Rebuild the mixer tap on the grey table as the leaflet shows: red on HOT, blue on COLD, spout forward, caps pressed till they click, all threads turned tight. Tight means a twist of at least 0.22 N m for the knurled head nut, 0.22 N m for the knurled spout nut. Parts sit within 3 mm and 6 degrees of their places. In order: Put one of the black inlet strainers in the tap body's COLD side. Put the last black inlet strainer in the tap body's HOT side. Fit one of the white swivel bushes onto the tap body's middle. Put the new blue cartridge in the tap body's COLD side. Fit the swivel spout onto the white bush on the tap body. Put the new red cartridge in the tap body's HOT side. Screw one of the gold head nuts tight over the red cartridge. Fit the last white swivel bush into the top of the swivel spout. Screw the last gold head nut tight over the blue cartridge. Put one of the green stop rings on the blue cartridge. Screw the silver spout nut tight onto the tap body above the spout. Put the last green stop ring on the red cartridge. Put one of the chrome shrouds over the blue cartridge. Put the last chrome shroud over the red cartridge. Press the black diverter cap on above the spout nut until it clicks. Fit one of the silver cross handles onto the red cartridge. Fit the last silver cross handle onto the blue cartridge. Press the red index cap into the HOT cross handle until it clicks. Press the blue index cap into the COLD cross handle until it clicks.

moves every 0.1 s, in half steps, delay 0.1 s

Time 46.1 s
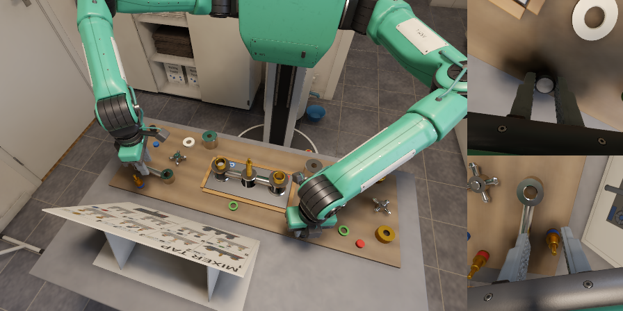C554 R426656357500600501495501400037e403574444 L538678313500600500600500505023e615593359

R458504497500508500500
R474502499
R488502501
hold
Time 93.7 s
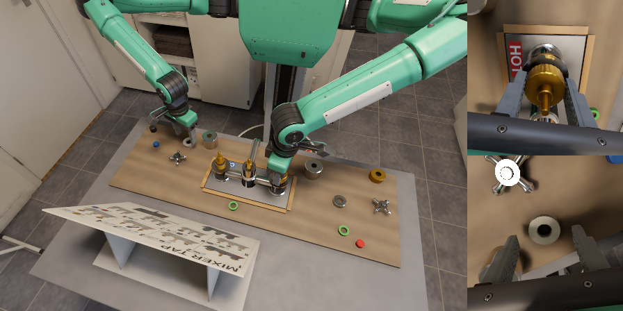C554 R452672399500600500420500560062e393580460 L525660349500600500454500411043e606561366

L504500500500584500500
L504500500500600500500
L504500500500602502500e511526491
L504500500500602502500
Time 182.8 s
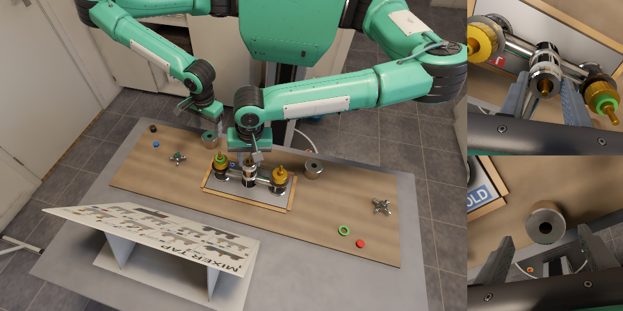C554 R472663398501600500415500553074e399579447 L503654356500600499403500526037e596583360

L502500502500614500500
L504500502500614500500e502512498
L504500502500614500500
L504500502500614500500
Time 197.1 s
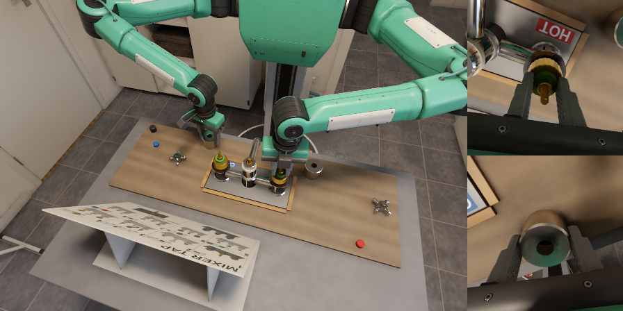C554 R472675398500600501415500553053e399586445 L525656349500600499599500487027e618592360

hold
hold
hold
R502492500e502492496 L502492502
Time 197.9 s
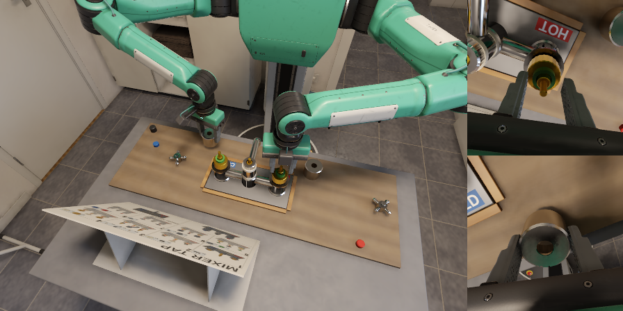C554 R473667397500600501415500553053e400581445 L526650349500600499599500487040e619588360

R514410467500504500500e515460490 L530452516
R519408454500506500500e522460480 L550478524500500500534
R520414444500506500500e529464471 L567504532
R523422436500506500500e536466464 L576528537
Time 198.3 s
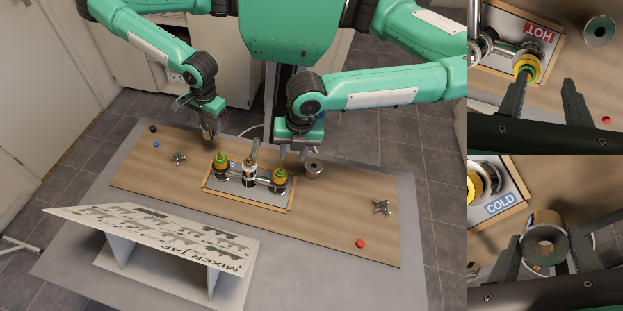C554 R476648387501600501418500557053e404572442 L536644354500600499599500487061e629585363

R526430428500506500500 L574542537
R526444428500506500500 L567548534
R524462432 L555550528
R519482442498502500500 L540546521
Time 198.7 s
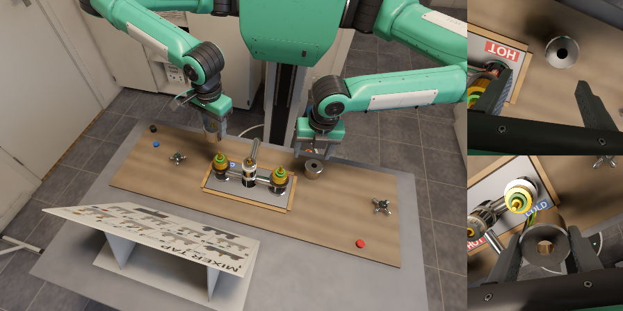C554 R482636371500600501420500560053e413567433 L550655361500600499599500487074e643590367

R513502455 L526538515
R507512473 L515530512
R503514488 L507520507
R500510500 L502510504
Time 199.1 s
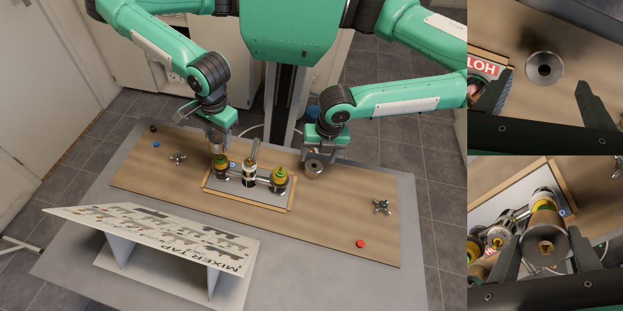C554 R484638363501600501420500560053e417569428 L554662363500600499599500487074e647594368

hold
hold
R500498502
hold
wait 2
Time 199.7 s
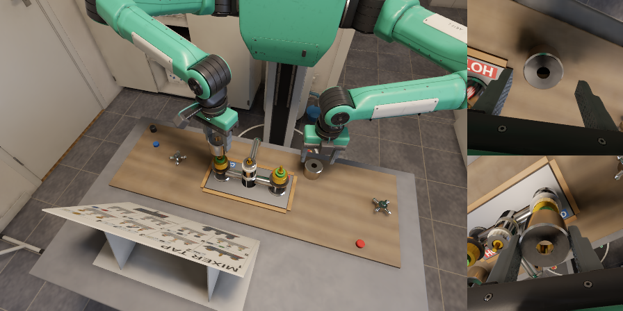C554 R484639363501600500420500560053e417569427 L554663363500600499599500487074e647594368

R498498504 L498498502
hold
hold
hold
R500514502
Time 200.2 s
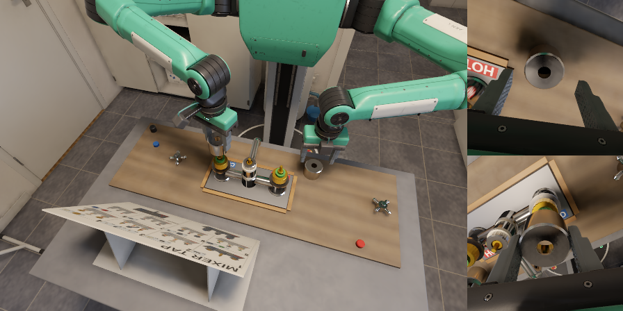C554 R483639364501600500420500560053e417569428 L554663363500600499599500487074e647594368

R500528502 L500500502
R500536502 L498512502
R500536502 L498524502
R500532502 L500534504
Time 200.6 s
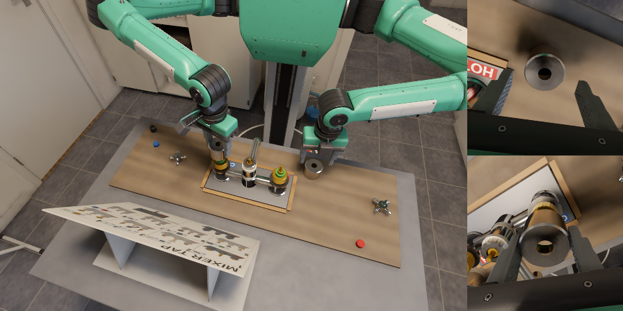C554 R483647363501600501420500560053e417573426 L554666363500600499599500487074e646596368

R500528502 L500538504
R500524504 L500532502e493508495
R500520504e505508493 L500524502e494506495
R500518502e505506493 L500514502
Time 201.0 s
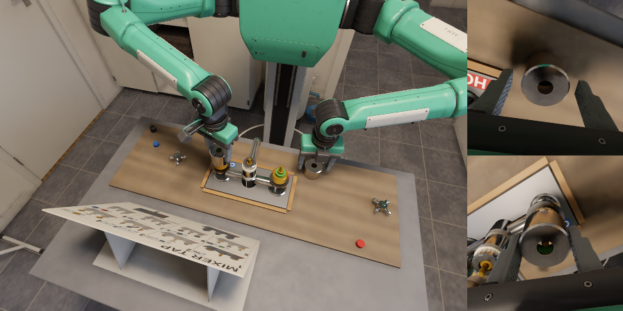C554 R483653364501600501420500560053e417575426 L554673363500600499599500487074e645599368

R500518502e505508493 L500508502500500500460
R500520504 L500504502500500500460
R500516502 L500498502500500500460
R500512502 L500498502500500500490
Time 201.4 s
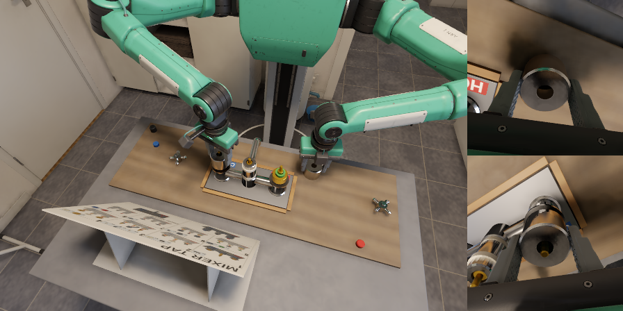C554 R483657364501600501420500560053e417577425 L554674363500600499599500487053e645599368

R500508502 L500498502500500500490
R500504502 L500498504500500500490
R500502502
L500498502
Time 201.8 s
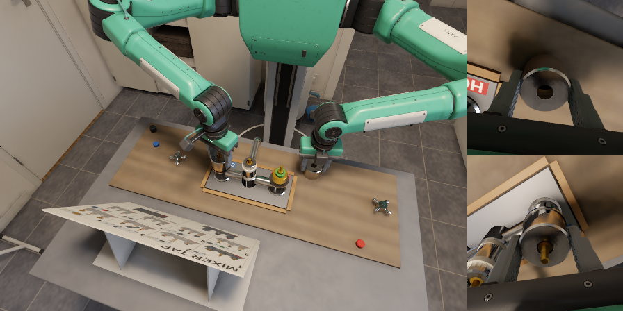C554 R483659364501600500420500560053e417578424 L554674363500600500599500487053e645599368

R500500502
hold
hold
R500498502500500502513
hold
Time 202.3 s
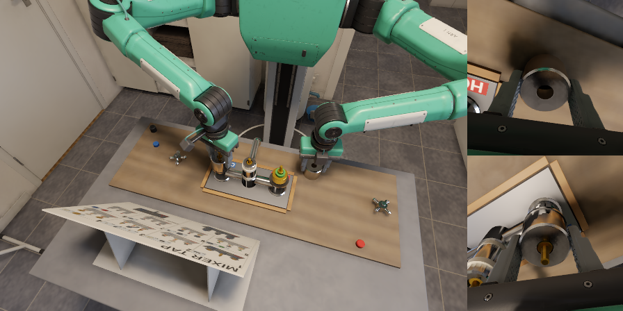C554 R483659363500600500420500560059e417578424 L554674363500600500599500487053e645599368

hold
hold
R500492504 L500492502
R500482504 L500482502
R498466504 L498464502
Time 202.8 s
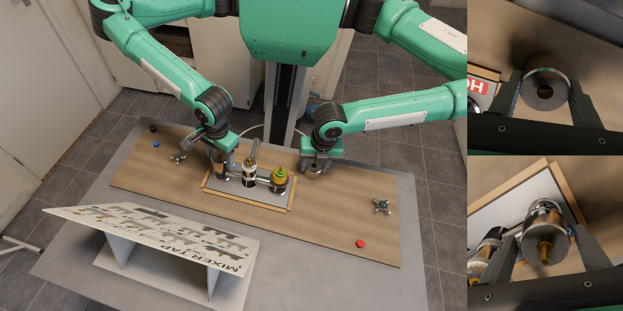C554 R483658364500600501420500560066e417577425 L554673363500600500599500487053e645599368

R495446507 L496444502
R484436516 L488424497
R467438528 L479410492
R447456544 L465406486e471456489
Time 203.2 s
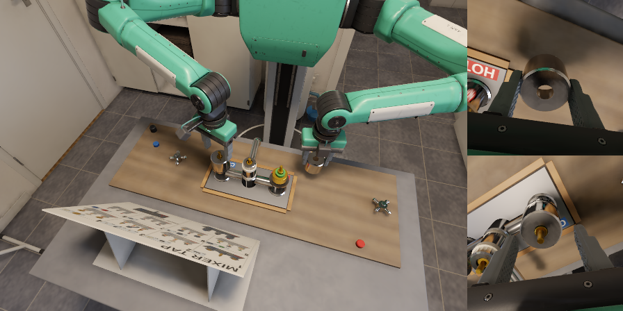C554 R481646366500600500420500560066e414571430 L552660362500600500599500487053e644592367

R429478558 L454410481e457456485
R420498563500500500478 L442422475e445460484
R420512565 L435434472
R422520564 L433448470
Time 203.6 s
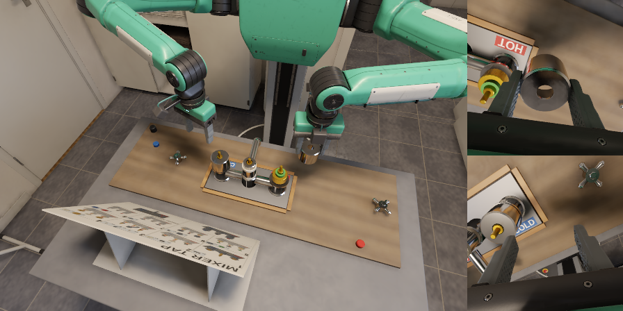C554 R465643378500600500420500560055e401572447 L541642357500600500599500487053e632583364

R422526564e455520577 L435466470498500502500
R424530564e459522580 L445484474
R427530562e462528582 L458500479
R429534562e469532581 L473510489
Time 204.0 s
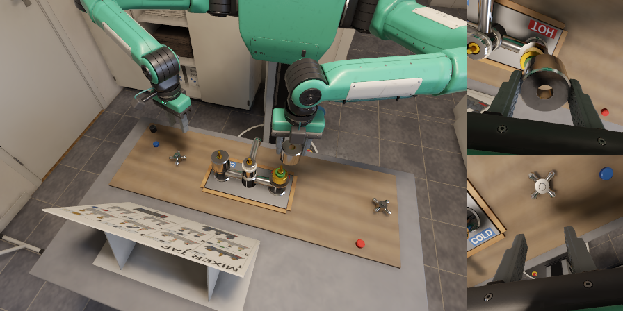C554 R446650393500600500420501560044e390578467 L526636350500600499599500487053e620581361

R429538560e473534581 L489512495
R429538560e479532580 L498508498
R431540559
R438538553
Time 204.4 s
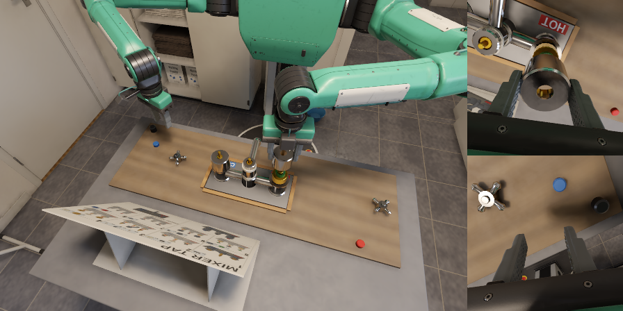C554 R431658405501600500420501560044e385585486 L524638349500600499599500487053e618582361

R446536548502502500500
R458530537
R467524528
R477518522
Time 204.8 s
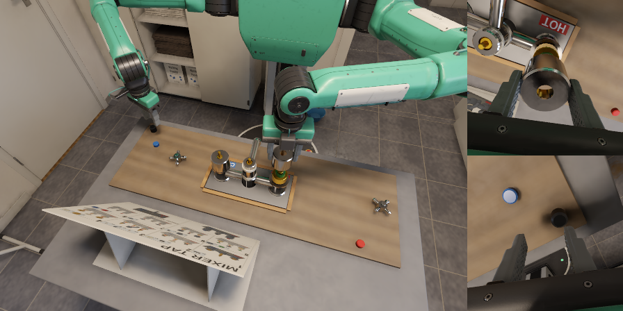C554 R420666414501600500420501561044e384591499 L524638349500600499599500487053e618582361

R488512513
R495506507
hold
hold
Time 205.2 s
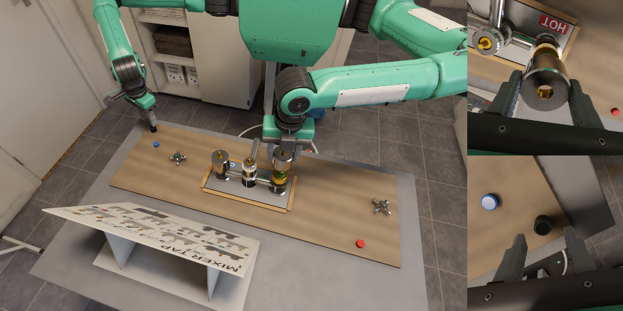C554 R417669416501600500421501561044e384592501 L524638349500600499599500487053e618582361

hold
L502498502
hold
R504496498 L504498502
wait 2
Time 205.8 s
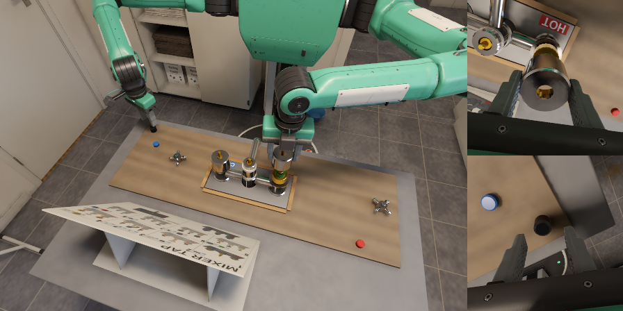C554 R417668416501600500421500561044e384592500 L525638349500600499599500487053e618582361

R504498502 L504498500
hold
L504500502
L504514500
L504526500
R504510500 L504534500
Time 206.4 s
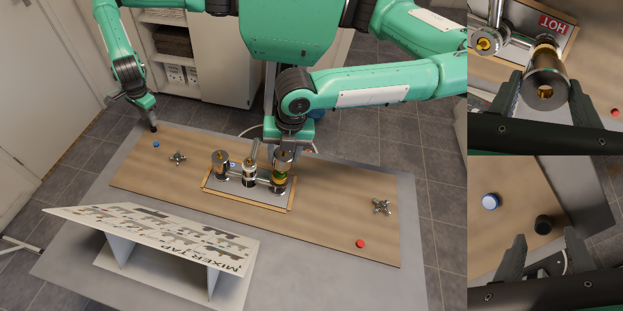C554 R417669416501600500421500561044e384592501 L525641349500600499599500487053e618584360

R506522501 L504536500
R506532501500498502500 L502534500
R504534498 L502530502
R504528500500500500500 L502524502
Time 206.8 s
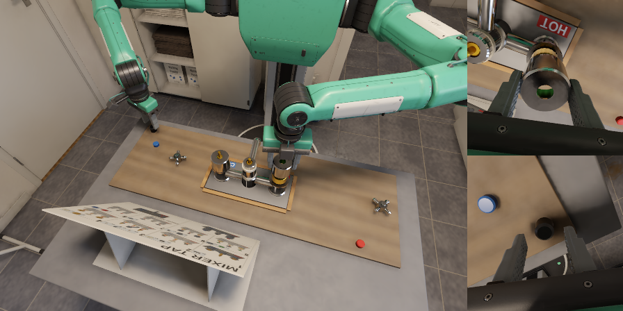C554 R418674416500600500420500560044e384593498 L525649349500600499599500487053e618588360

R502520500 L504518502
R502512502e502496486 L504518502
R502506502500500500460 L504520502
R502500500500500500460 L502518502
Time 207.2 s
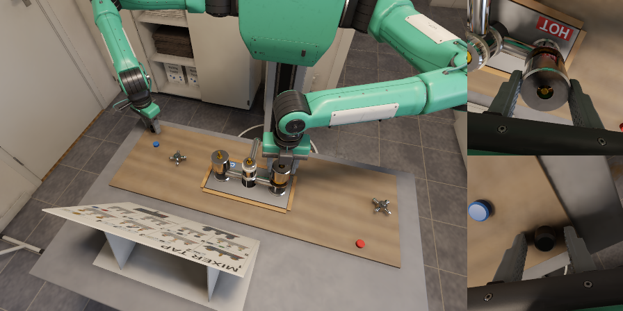C554 R418679416500600501420500560044e384593497 L525654349500600499599500487053e618591360

R502498500500500500462 L502514500
L502512500
L504508502
L504506502
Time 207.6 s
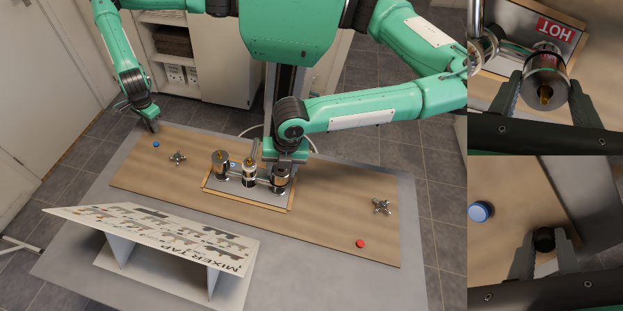C554 R418679416501600501420500560022e384593496 L525657349500600499599500487053e618592360

L502504502
hold
hold
hold
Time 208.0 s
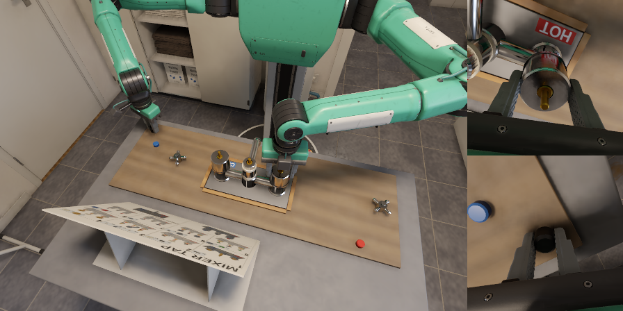C554 R418679416501600501420500560022e384593496 L525658349500600499599500487053e618593360

L504498500500500500513
hold
hold
L502498502
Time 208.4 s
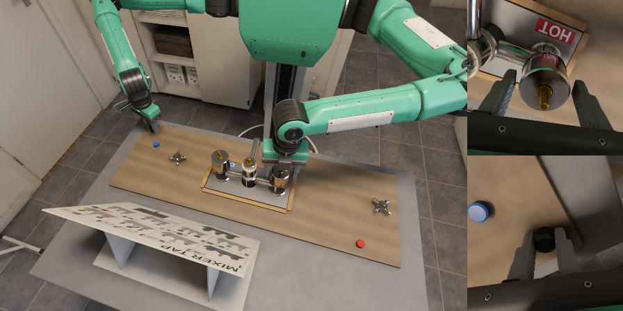C554 R418679416501600501420500560022e384593496 L525658349500600499599500487066e618593360

R504496502 L502496502
R506488499 L502488502
R513478495 L504474500
R528466485 L508454499e504472502
R546456471 L514436498
